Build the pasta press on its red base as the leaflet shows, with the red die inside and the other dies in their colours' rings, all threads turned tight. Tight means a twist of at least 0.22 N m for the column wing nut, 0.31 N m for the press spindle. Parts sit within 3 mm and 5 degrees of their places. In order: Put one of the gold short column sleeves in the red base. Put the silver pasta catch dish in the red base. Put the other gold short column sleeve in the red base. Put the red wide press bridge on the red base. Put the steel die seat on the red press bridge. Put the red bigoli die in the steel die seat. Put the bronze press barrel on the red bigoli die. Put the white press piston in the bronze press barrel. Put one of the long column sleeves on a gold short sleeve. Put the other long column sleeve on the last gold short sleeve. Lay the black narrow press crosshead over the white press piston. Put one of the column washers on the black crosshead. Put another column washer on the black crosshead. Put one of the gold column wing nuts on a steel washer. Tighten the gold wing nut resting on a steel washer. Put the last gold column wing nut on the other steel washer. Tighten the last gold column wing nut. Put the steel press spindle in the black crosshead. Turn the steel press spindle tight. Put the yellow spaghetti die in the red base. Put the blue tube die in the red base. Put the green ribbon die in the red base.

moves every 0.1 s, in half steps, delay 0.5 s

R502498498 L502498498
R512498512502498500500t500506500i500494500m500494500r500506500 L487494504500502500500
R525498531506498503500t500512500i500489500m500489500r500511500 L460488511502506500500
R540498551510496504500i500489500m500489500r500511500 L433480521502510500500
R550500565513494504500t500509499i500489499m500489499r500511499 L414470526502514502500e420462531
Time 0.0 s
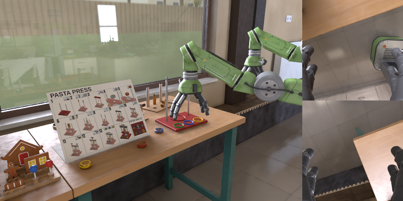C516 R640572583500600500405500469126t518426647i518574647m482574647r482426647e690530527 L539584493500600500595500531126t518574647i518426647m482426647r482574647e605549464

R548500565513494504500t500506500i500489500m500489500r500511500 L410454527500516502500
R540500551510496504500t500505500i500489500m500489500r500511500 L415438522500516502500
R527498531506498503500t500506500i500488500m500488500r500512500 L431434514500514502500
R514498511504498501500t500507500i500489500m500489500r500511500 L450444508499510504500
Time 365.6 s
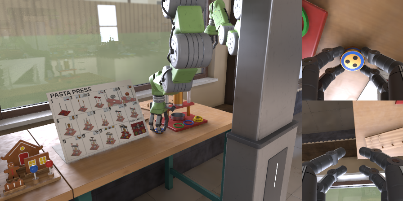C516 R593529649487597520416500445022t518481646i518519647m482519647r482481647e601507569 L508620538500600500447500416026t519521646i518479646m482479646r482521646e522540464

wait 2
L510480491
L521462481500504500500
L547450461500510500500
L573448441500514500500t499484494i500522491m500522492r500477491
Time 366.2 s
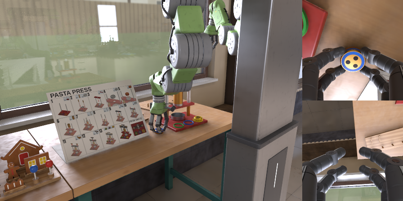C516 R593529649487597520416500445022t518481646i518519647m482519647r482481647e601507569 L508620538500600500447500416024t519520646i518480646m482480645r482521646e522540464

L591450428500516498500t499482493i500525489m500525490r500474489
L601454422500516498500t499480491i500528487m500527487r500471486
L608466417498518498500e489484431
L610478417498518500500
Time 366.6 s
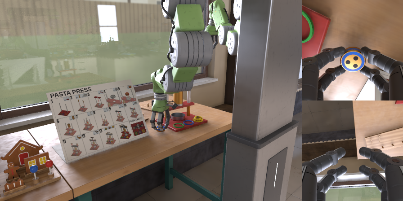C516 R593529649487597520416500445022t518481646i518519647m482519647r482481647e601507569 L513614535500600500444500417024t519520646i518480646m482480645r482521646e523539459

L610490417498518500500
L612494418498516498500
L609498419499516496500
L600496424498516498500
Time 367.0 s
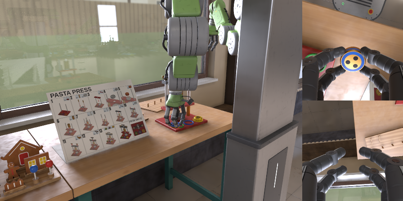C516 R593529649487597520416500445022t518481646i518519647m482519647r482481647e601507569 L533605519500600501435501424023t519519645i518480646m482480645r482520645e523534443

L578496436498512498500
L554498455498508498500
L531498475
hold
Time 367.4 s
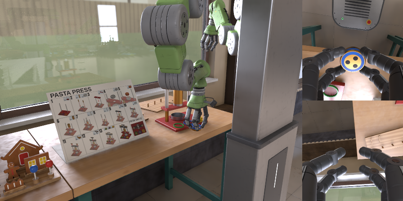C516 R593529649487597520416500445022t518481646i518519647m482519647r482481647e601507570 L555604503499600501426500432023t519519645i518480646m482480645r482520645e517531437

hold
hold
B502499500
B510496500
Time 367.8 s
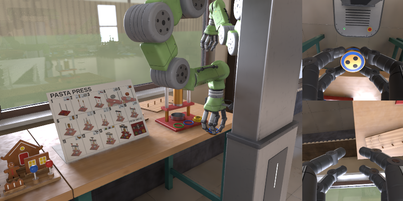C516 R593529649487597520416500445022t518481646i518519647m482519647r482481647e601507570 L567603494500600500422500437023t519519645i518480646m482480645r482520645e514530439

B522492500
B535489500
B544486499
B550483499
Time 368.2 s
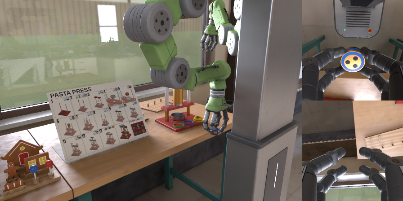C516 R593529649487597520416500445022t518481646i518519647m482519647r482481647e601507570 L567603494500600500422500437023t519519645i518480646m482480645r482520645e514530439

B553481499
L500500500500502500500i501528487m501527487r501472487 B554481500
Li501528487m501527487r501472487 B550483500
Li501528487m501527487r501472487 B543485500
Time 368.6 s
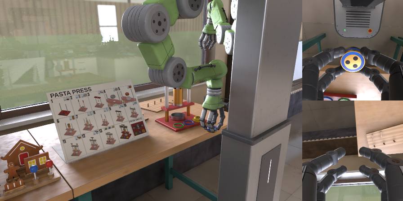C516 R589528660487597521416500445022t518481646i518519647m482519647r482481647e597507582 L563603505500600501422500437023t519519645i518480646m482480645r482520645e509530451

Li501528487m501527487r501472487 B534488499
Li501528487m501527487r501472487 B524492499
Li501528487m501527488r501472487 B513496500
Li501528487m501527488r501472487
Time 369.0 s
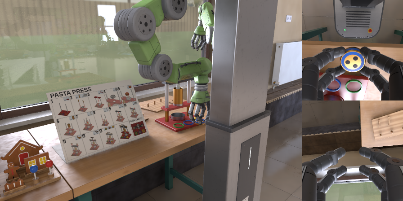C516 R581530684487597520416500445022t518481646i518519647m482519647r482481647e589507604 L555603529500600500422500438023t519519645i518480646m482480645r482520645e502530473

Li501528487m501527487r501472487
Li501528487m501528487r501472487
L500498498i501528487m501527487r501472487
Li501528487m501527488r501472487
